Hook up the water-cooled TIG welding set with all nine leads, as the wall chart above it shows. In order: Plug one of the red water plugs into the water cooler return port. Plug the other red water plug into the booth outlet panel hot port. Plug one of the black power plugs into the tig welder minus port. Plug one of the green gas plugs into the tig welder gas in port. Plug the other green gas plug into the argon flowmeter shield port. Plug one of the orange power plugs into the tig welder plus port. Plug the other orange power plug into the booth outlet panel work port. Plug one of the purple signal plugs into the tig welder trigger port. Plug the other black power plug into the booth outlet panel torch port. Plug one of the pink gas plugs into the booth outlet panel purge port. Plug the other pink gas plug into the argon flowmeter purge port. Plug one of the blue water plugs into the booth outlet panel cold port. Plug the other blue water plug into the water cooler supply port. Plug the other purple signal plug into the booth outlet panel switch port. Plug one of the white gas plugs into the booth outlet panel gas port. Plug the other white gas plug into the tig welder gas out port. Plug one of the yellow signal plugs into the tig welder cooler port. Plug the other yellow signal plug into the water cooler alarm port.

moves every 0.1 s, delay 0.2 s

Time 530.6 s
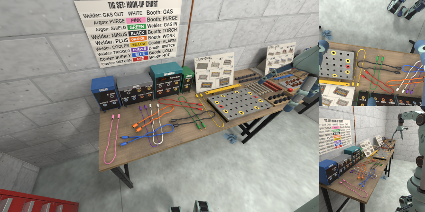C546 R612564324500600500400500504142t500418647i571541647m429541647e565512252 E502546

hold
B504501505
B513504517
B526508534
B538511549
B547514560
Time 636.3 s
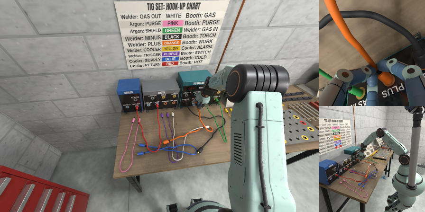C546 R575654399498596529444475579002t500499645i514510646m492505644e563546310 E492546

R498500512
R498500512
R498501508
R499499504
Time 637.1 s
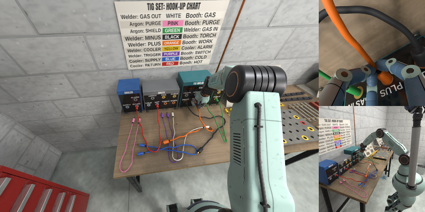C546 R575654399498595530444474579002t500499645i514510646m493505644e563546310 E492546

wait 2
Rt500519486i473482480m521486482
R500500498t500503495i485489490m509493493
Rt500484501i500498499m493503501
R501499496t500480502i506502501m487506503
R501498493t500476502i506503501
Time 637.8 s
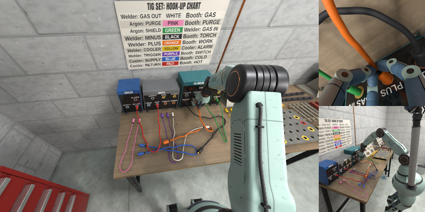C546 R574654399498595530444474579003t500498644i515509646m492505644e563546310 E492546

R501496492i506502501
R501492492t500495500i503501500
R500487491i501500500
R496482484t500503501i499500500
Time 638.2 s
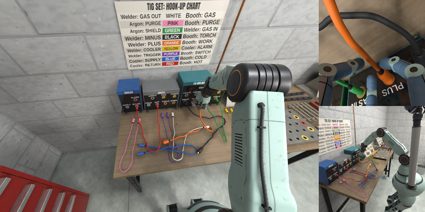C546 R575653397498595530444474579032t500474646i521512647m481511647e563543308 E492546

R491480477499496499500
R482485471500483498500t500501500
R473493468500469496500
R468498466500464495500
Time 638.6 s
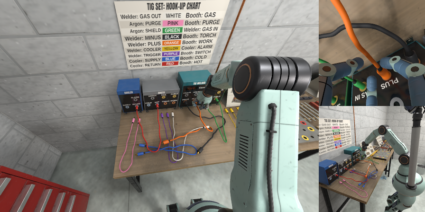C546 R572645389497595530439475575031t500476647i521512647m480511647e561534300 E492546

R465499464499465496500
R463500463498465496500
R462500463498465495500
R462500463497465495500
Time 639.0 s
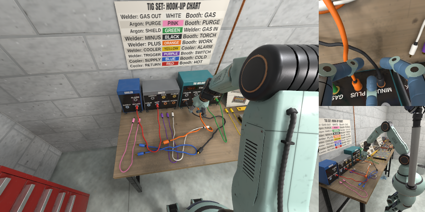C546 R558644374489596526409480535030t500477646i520512647m480511647e556527291 E492546

R462499463497465495500
R463499463496465495500
R462500463495465495500
R462500464495466495500
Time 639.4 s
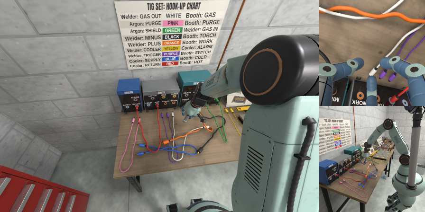C546 R541644357486598516402488484030t500477646i520512647m480511647e550522284 E492546

R463500464495466495500
R469500469495471495500
R475500477496478496500
R483500484497485498500
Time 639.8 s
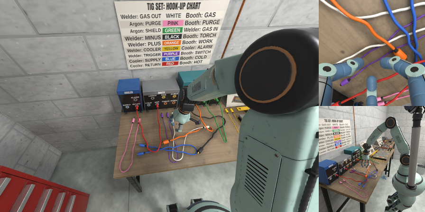C546 R525644341490599503421494439030t500477646i520512647m480511647e545520280 E492546

R489500490498490499500
R495500495
R499500499500499500500
hold
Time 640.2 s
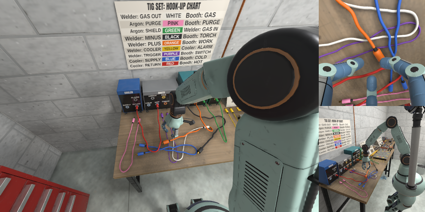C546 R519644335493600498435494424030t500477646i520512647m480511647e542520279 E492546

hold
R500511500
R499523499
R498535499500501500500
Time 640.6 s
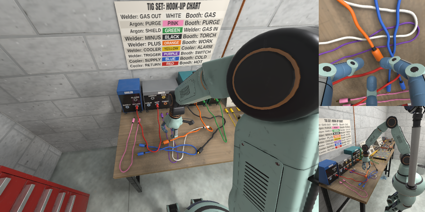C546 R519646335493600498435494424030t500477646i520512647m480511647e542521280 E492546

R498541500
R499536500500501500500
R500525499
R501515499
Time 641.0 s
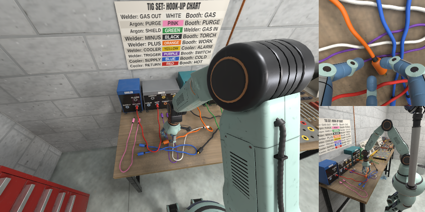C546 R518662335493600497434494425030t500477646i520512647m480511647e538528290 E492546

R501509500
R500504500
hold
R500500500
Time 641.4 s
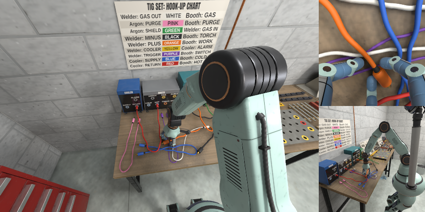C546 R518667335493600498434494425030t500477646i520512647m480511647e537530293 E492546

hold
Rt500505500i495497500m505498500
R501499500499500501500
R502498500499500503500m505497500
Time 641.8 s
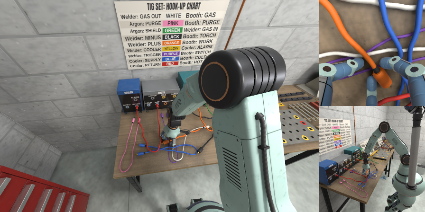C546 R518667335493600498434494425027t500479646i519511647m481511647e537530293 E492546

R503498500499500505500t500505500m501499499
R502499499498500506500t500504500i499500499m500500499
R501499499498500505500t500505500
R501500499499500504500t500505500
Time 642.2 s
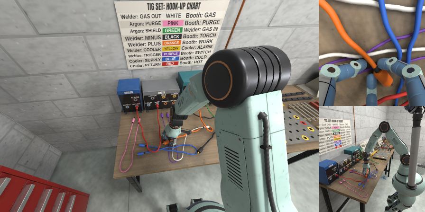C546 R519666334486599495435487425020t500485646i517509647m483509646e540530294 E492546

Rt500505500
Rt500505500
Rt500505500
Rt500505500
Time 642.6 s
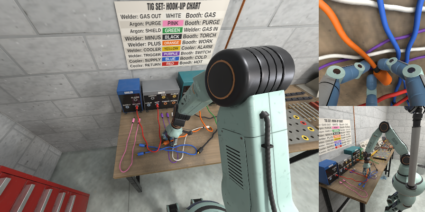C546 R519666334483598495435485425017t500489647i517510646m483509646e541530294 E492546

Rt500506500
Rt500506499
Rt500507499i500499500
Rt500505497i495496498m505498498
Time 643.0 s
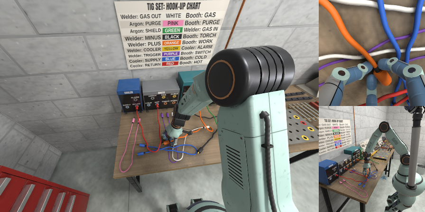C546 R519666334483598495435485425014t500494648i517511647m483509646e541530294 E492546

Rt500511493i486491493m513493494
Rt500513492i483489491m516491492
R500499500t500515491i482488489m515491491
R500494500t500516490i479486488m514493492
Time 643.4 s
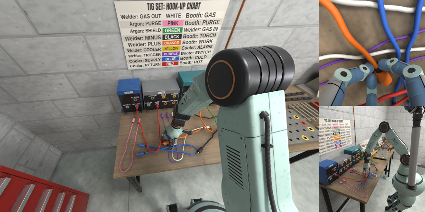C546 R519666334483598495435485425006t500497646i515511646m490504643e541530294 E492546

R500486500t500518488i477484485m515493490
R500483500t500519488i477484485m515493490
R500485500t500520487i476484484m516492490
R500492500t500522485i473482481m518491487
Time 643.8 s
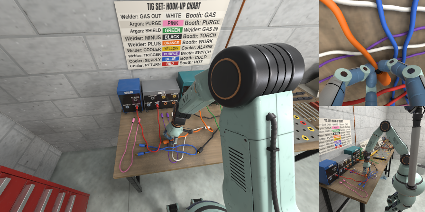C546 R519661334483598495435485425003t500497646i514511646m492503642e542528291 E492546

R500497500499500500500t500524483i471480478m521489484
Rt500524482i470480477
hold
R500499500
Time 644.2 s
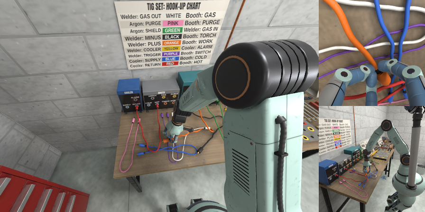C546 R519659334483598494435485426002t500497646i514511646m493503642e542527290 E492546

R500490501500504500500
R501476503500510500500
R503462505501516500500
R505451507501520500500
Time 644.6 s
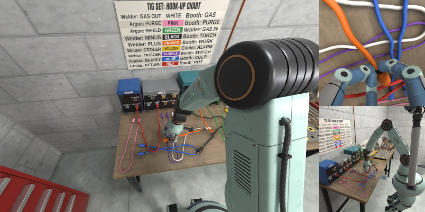C546 R519654334483598495430485430002t500497646i514511646m493503642e543524286 E492546

R508447507500522500500
R511448507500522500500
R515448507500524500500
R518451506500526500500
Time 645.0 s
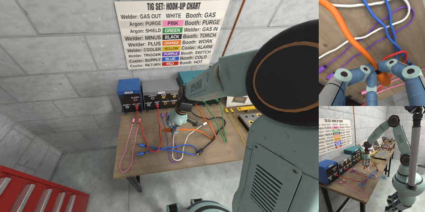C546 R523632338482598502412485455002t500497646i514511646m493503642e548516271 E492546

R522453506500529500500
R526454506500532501500
R530456506500533501500
R533460505500533500500
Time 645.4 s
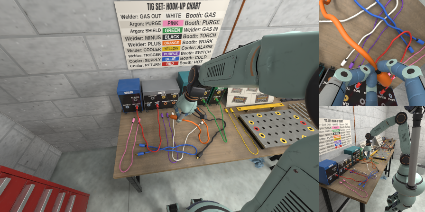C546 R532611340484598510401484496002t500497646i514511646m493503642e551511257 E492546

R533464506500533500500
R532468507500534500500
R533477510500531500500
R537484515500528500500
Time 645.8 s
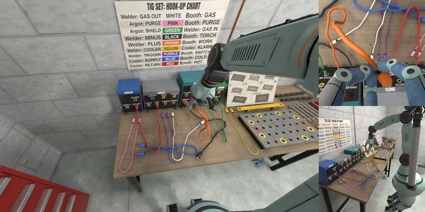C546 R547596343490598517412483544002t500498646i514511646m493503642e553509249 E492546

R529504522500524500500
R512528527500520500500
R495543529500513500500
R483545526500505499500
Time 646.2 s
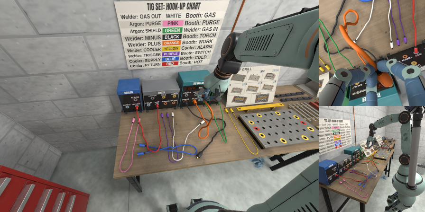C546 R558599353496598520436482575002t500498646i514510646m493503642e553511257 E492546

R476544524
R473544523
R474544522
R475547522
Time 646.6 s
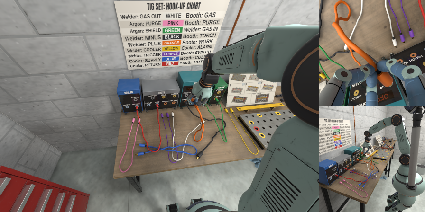C546 R550616363497598520438483576002t500498646i514510646m493504642e552516273 E492546

R477548521
R479548520
R482550520
R486549521
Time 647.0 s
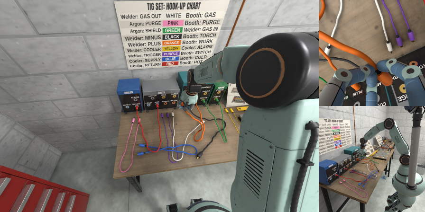C546 R540636372497598520438483576002t500498646i514510646m493504642e549525289 E492546

R489542522
R491531522t500524483
R494519519
R496510514
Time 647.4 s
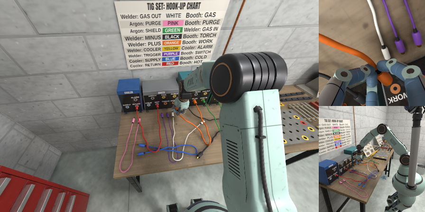C546 R536653382497598520438483576002t500498645i514510646m493504642e546537303 E492546

R497503508
hold
R499500501501500500500
R500500500
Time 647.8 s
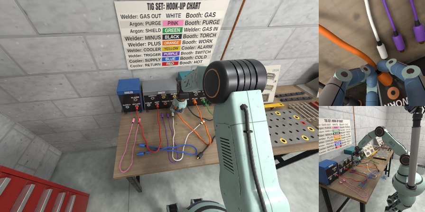C546 R535656386497598520437483576002t500498646i514510646m493504642e545541306 E492546

hold
R499497503499503500500
R498494508498508499500
R498494509498508499500
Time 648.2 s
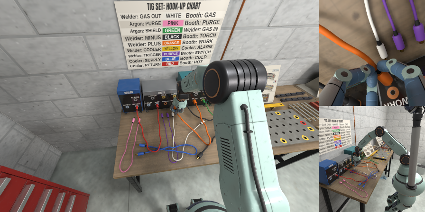C546 R535655386497598520438482577002t500498646i514510646m493504642e545541306 E492546

R499496506
R500498504
R500499504
R499500505
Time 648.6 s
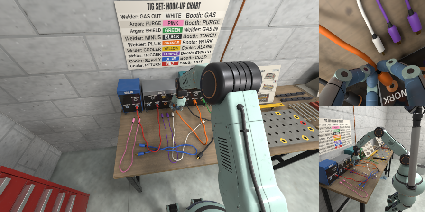C546 R534653389500598518444484581002t500498646i514510646m493504642e544543307 E492546

R499500506
R499501506
R500501505
R499500505
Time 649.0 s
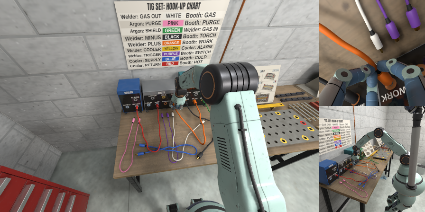C546 R534654392499598519444484581002t500498646i514510646m493504642e544545309 E492546

R499499506
R499499506
hold
hold
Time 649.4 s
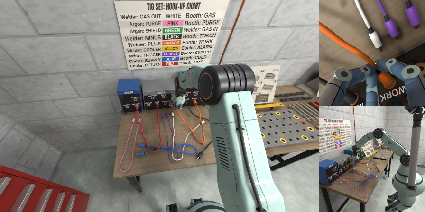C546 R534654393500598518444485581002t500498646i514510646m493504642e544546310 E492546

hold
R499500504
R499500507
R498500509
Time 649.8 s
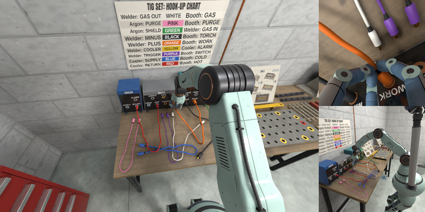C546 R534654394500598518444485581002t500497646i514509646m494503641e544546310 E492546

R498500510t500525482
R498500512
R498500513
hold
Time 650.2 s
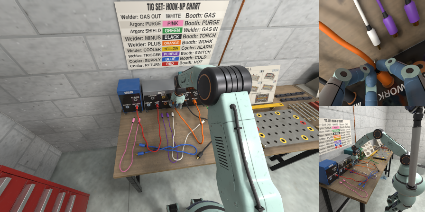C546 R534654395500598517444485581002t500496646i514508646m494502641e544548312 E492546

hold
R499499504
R500499500
R500499498
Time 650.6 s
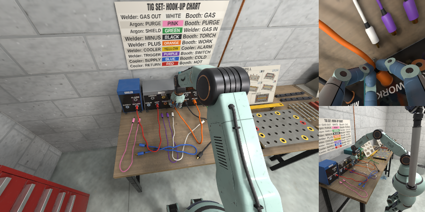C546 R533654396500598518444485581002t500496646i514508646m494502641e544548312 E492546

R501499497
Rm520489484
hold
hold
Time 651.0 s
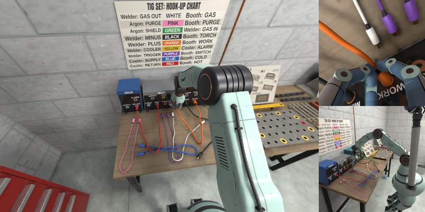C546 R534654395500598519444484581002t500497646i514509646m494503642e544546310 E492546

R500500499t500522484i473483479m518490486
Rt500507493i484490490m507496495
Rt500489499i499498498m493504503
R500499497t500482501i504501501m488507505
R501498494499500500500t500481501i504503501
R501496491t500483502i503502501m492507504
R501491492t500495500m497503501
